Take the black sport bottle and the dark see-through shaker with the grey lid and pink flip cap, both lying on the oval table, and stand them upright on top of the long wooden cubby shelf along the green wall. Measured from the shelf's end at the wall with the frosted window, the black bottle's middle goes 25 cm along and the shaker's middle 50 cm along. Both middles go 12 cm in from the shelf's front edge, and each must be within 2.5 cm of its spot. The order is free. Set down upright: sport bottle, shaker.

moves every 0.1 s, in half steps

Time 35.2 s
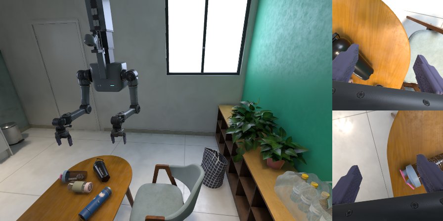C523 R276698538500600500599500488094e287650628 L391699543500600500599500488094e413653630

hold
B504499501
B513498504
B525496508
B538495512
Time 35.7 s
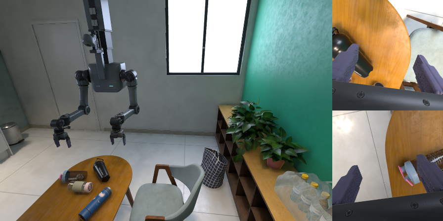C523 R276698532500600500599500489094e286651621 L391699539500600500599500489094e412653625

B548494515
B555492517
B559491518
B561492519
B560492519
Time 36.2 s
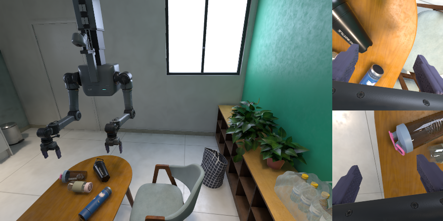C523 R276698493500600500600500496094e280650587 L391699508500600500600500496094e406653599

B556492517
B550493515
B541495513
B530496510
B517497505
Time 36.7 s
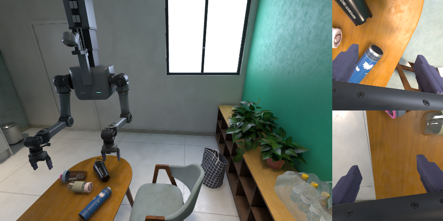C523 R279698466500600500600500501094e278650558 L392698486500600500600500501094e402653577

hold
hold
hold
hold
hold
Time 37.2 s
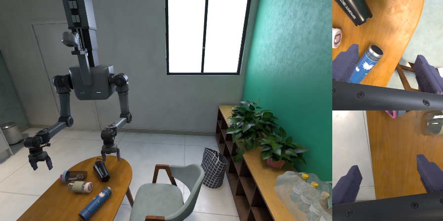C523 R278698466500600500600500501094e278650557 L392699487500600500600500501094e402653576

hold
hold
hold
R503504505500492500500 L493502504502496499500
R508510512501482502500 L484508513502492499500
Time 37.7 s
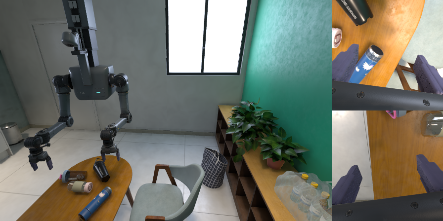C523 R279698467500600500600500506094e278651557 L391699487501600501600499503094e402653576

R515520523501466502500 L472516526502484496500
R522528533499450503500 L460522534503476493500
R529534541501436504500 L452528539503470493500
R533538546502428503500 L445534541502466496500
R532540548502426503500 L443536537501464497500
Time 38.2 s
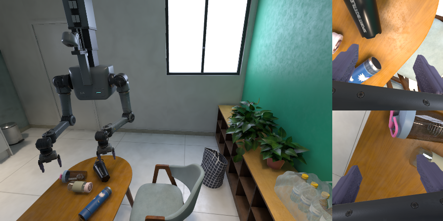C523 R286707477496600500581503558094e277652566 L379707497505600504595494530094e407653580

R532540548502426503500 L444538535499464498500
R532538548502426503500 L446540534499466503500
R534538547503426505500 L443542533501470504500
R534540547505426504500 L442542536502472506500
R533538546504428502500 L444538535501476509500
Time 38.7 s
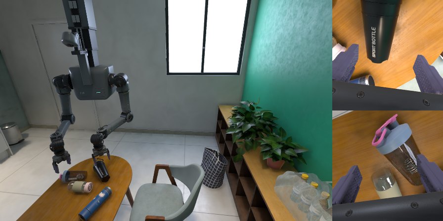C523 R296718490492600499522503598094e272653574 L363718507501600505582497557094e403653583

R528532542504438502500 L452534532501482509500
R522526533504450502500 L459528529504488509500
R516518521503464501500 L473518518504494507500
R508510512503480501500 L485510510502498503500
R504504507503492501500 L493504504
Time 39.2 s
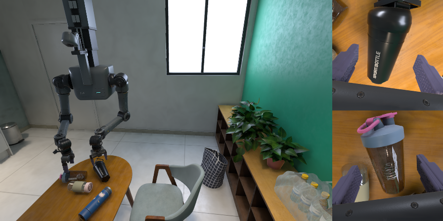C523 R300724497491600499486500599094e267653576 L355724513495600507577499563094e395653588

R501502502500498500500 L499502503501500502500
L500500500
hold
R503500501
R513502501 L506504491
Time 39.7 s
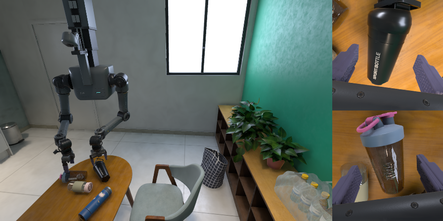C523 R301724497491600499485500599094e267653576 L355724513494600508577500563094e394653588

R524510501 L510512482
R535528498 L512532475498502501500
R539548498 L512554475498504501500
R526566500 L506568487
R507574500 L499572496
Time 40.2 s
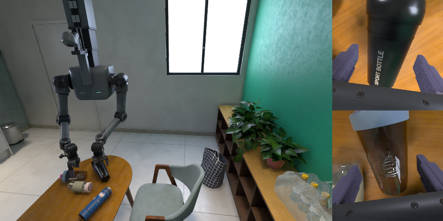C523 R309736497490600499485500599094e267652568 L357737508494599508578500562094e388653584

R496570501 L497566502
R496562501 L496558505
R497550499 L498548504
R498538501 L498536501
R497522499 L498522501
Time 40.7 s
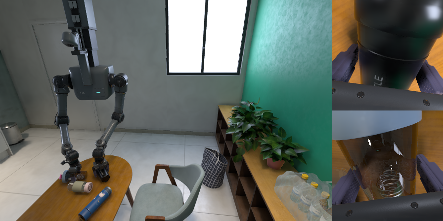C523 R308751497491600499485500599094e268651561 L356751509494599508578500562094e384652579

R500510500499498498460 L500510500499500498460
R500504500499498498460 L500504500499500498460
R498504501500500500460 L500504500500500500460
L500502500
R502500499500500500460
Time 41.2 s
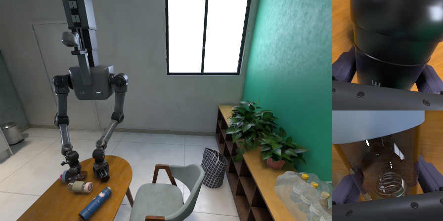C523 R308752497491600498485500599086e268651561 L356752509494600507579500562088e384652578

R502500499500500500490 L500498500500500500490
R502500499500500500490 L500498500500500500490
R502500499500500500490 L502500499500500500490
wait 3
R500500500
hold
hold
R500488500 L500486500
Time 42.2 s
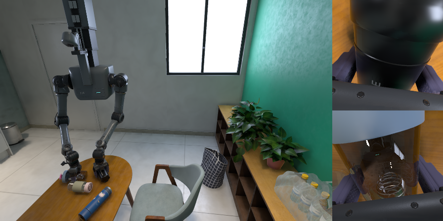C523 R308752497491600498485500599086e268651561 L356752508494600507579500562088e384652578

R500472500 L500470500
R499448498 L501448502
R499422498499498498500 L502424499500498500500
R500400493498492497500 L506402494496494501500
R496390486494486494500 L511392488492488498500
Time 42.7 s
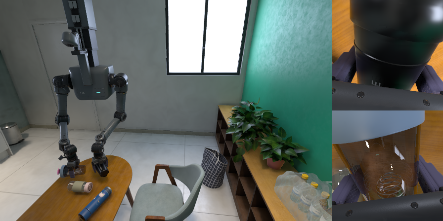C523 R308734497493600497482502598086e265652568 L357735508494600505577502564088e389652585

R494388473486474490500 L522394478484476498500
R491392461480462484500 L530400466476464499500
R489396447472454483500e512504533 L535406455468454502500
R491402439463450481500 L538410446462446504500
R491406436459452482500 L537412437458444509500
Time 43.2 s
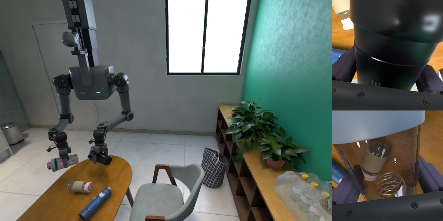C523 R306707487509597478454524585086e267653578 L364709499495598481554518582088e404653589

R490410435457456483500 L533414430456444513500e538498489
R491410432455462487500 L527414429455444515500
R495410431453468488500e451490491 L528412426454446518500
R497414430452470493500e459490496 L525412426456448524500
R497418430448474498500e466490499 L524414424456450527500
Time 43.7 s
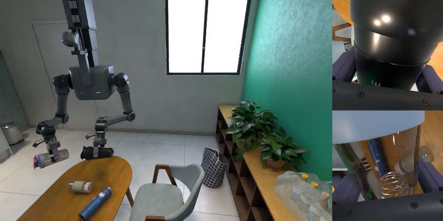C523 R303682468535578448433559544086e256651575 L372685480502581442501558581088e406653587

R499422429446478505500e473492503 L520416422455452530500
R499426429443482509500e481496503 L520416422453454534500
R499430429442488514500e491498501 L519420423453458538500
R500434431441492520500e499500496 L517424424454460543500
R501438432443496526500e506500491 L517428424454466547500
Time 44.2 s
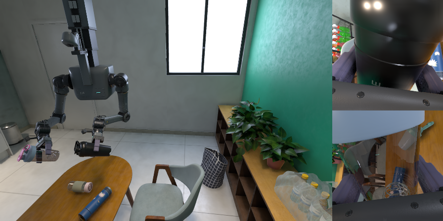C523 R303660447541544420421561493086e252649574 L379660457513549414443575534088e395653584

R499444433447500528500e513502484 L516434427454472550500
R500450438451506530500 L514440431456478553500
R500452442454510533500 L514444433455484556500
R501456447458512535500 L516448437458490559500e498500472
R503460450463514534500 L515454442460496560500e503500472
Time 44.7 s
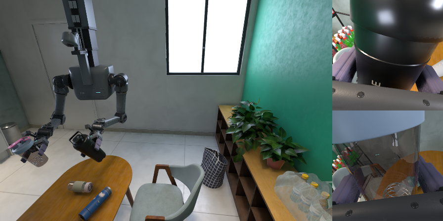C523 R303645430528514405406525476086e256650567 L383643438514518403408539494088e390653576

R503468457472516530500e516498463 L514464452466502554500
R502474467479514526500e501492461 L511474462474504544500
R500482478485510517500e495492470 L507484474482504531500e493498486
R499490488492506510500e495494482 L503490483489504519500e486496493
R499496496496504505500e496496491
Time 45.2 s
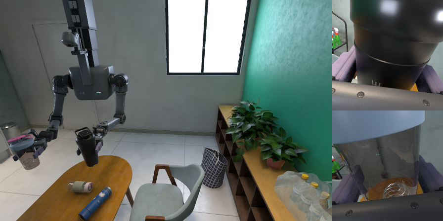C523 R303639422516501401401502484086e257648558 L386637428509501400400502491088e389652571

L500500500499502503500
hold
hold
hold
B499502502
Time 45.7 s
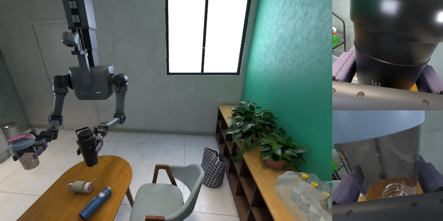C523 R303639422515500401401500485086e257648558 L386636428508500400400500492088e389652571

B497507506
B496512511
B494516515
B492521519
B491525524
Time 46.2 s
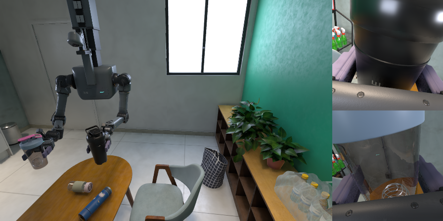C523 R318638423520500402402500480086e266648557 L400636433512500401401500488088e397652577

B489529528
B487534531
B486538535
B484541539
R503500501 B482544543
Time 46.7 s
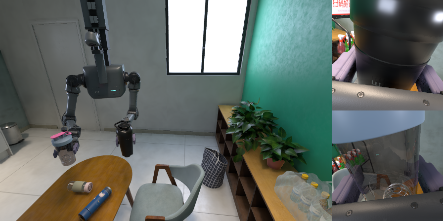C523 R359638430532500405405500468086e290648556 L439636451525500403403500475088e417652592

B481548546
B480551548
B478554551
B477557554
B476559556
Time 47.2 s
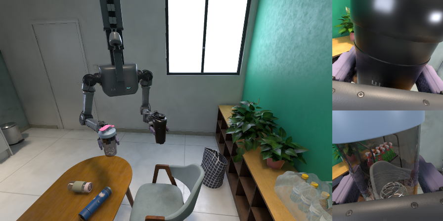C523 R411638447548500412412500452086e326648560 L487636481541500409409500459088e444652621

B475561558
B474563560
L500500500500498500500 B473565561
B473566562
L498500501 B472566563
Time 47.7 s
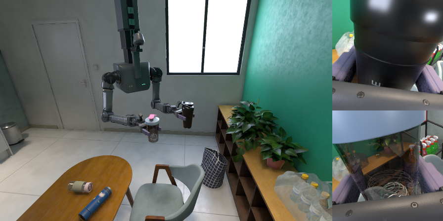C523 R482639490568500427427500432086e367648575 L547636541563500423423500437088e468652661

B472567564
B472567564
B472567564
B472566564
B472566563
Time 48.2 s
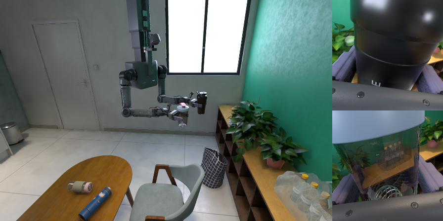C523 R538639546584500446446500416086e406648601 L588636613580500441441500420088e482652709

B473565562
B474564561
B475562559
B475560557
B476558555
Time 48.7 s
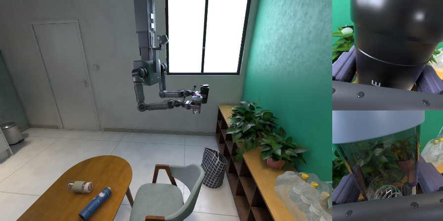C523 R577639611595500467467500405086e436648633 L610636687592500461461500408088e484652756

B478555553
B479552550
B480550547
B482547544
B483543541
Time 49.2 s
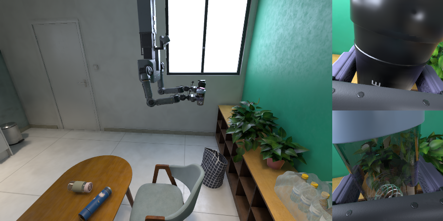C523 R597639669599500486486500401086e454648664 L615636750598500479479500402088e478652794

B485539537
B486536533
B488532530
B490527526
B492523522
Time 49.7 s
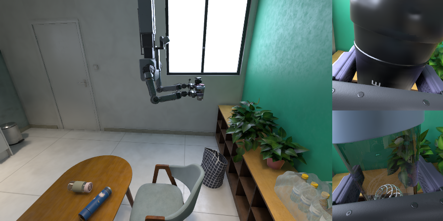C523 R603639710600500498498500400086e462648686 L611636792600500492492500400088e470652818

B493518517
B495514513
B497509509
B498505504
B502503501
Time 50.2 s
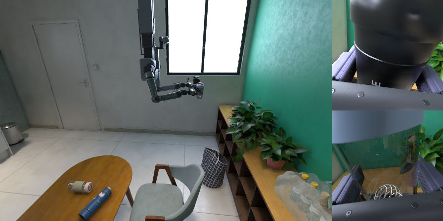C523 R605639724600500503503500400086e465648694 L609636806600500496496500400088e467652826

B509505500
B517510500
B525515500
B533520500
B539524500
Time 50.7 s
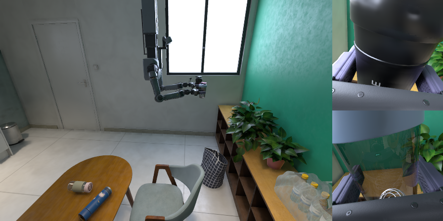C523 R616639729600500503503500400086e476648699 L620637811600500496496500400088e478652831

B545528500
B550531500
B554532500
B556533500
B557535499
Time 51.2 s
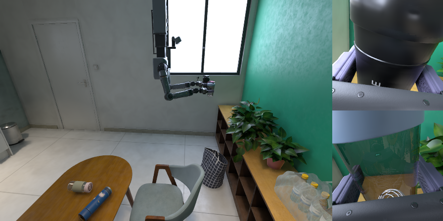C523 R646639742600500503503500400086e506648713 L650636825600500496496500400088e508652845

B556535499
B555534500
B553532500
B549529500
B544527500
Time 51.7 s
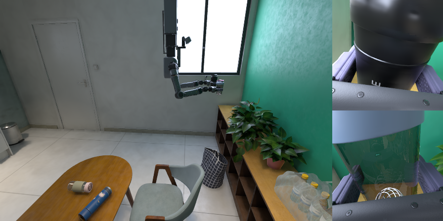C523 R678638757600500503503500400086e538648728 L682636840600500496496500400088e540652860

B538523500
B532519500
B524515500
B512510500
B502505500
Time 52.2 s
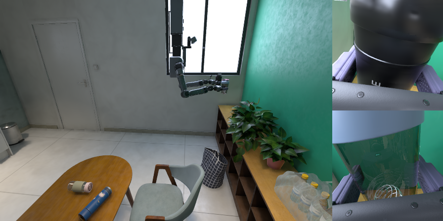C523 R695638766600500503503500400086e555648736 L700636848600500496496500400088e557652868

hold
hold
hold
hold
hold
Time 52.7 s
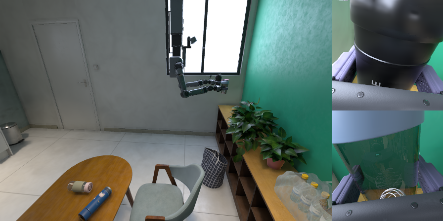C523 R694639766600500503503500400086e554648736 L698636848600500496496500400088e556652868

hold
hold
hold
R500502500 L500502500
R500508500e500508500 L500508500e500508500
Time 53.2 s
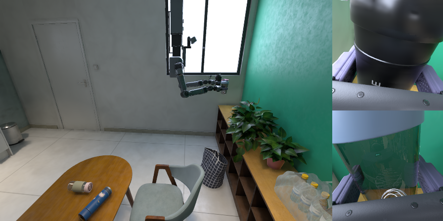C523 R694639766600500503503500400086e554648736 L698637848600500496496500400088e556652868

R500514500e500516500 L500514500e500516500
R500522500e500524500 L500520500e500524500
R500528500e500530500 L500528500e500530500
R500536500e500536500 L500536500e500536500
R500542500e500540500 L500542500e500540500
